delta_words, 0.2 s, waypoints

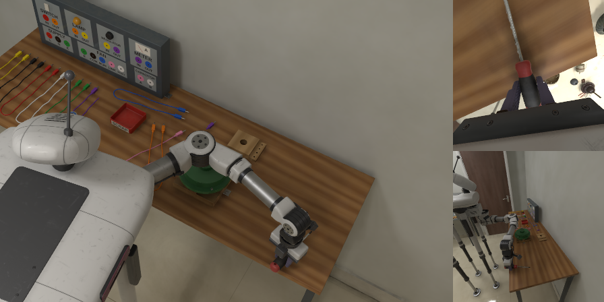R 303 1533 801, 0 100 0, 72 0 -69, 33. Base. Camera 1569, 6 78 62, 100 -8 0

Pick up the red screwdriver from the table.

R down 19 near 1 tipaway 0 close 5 B500500500
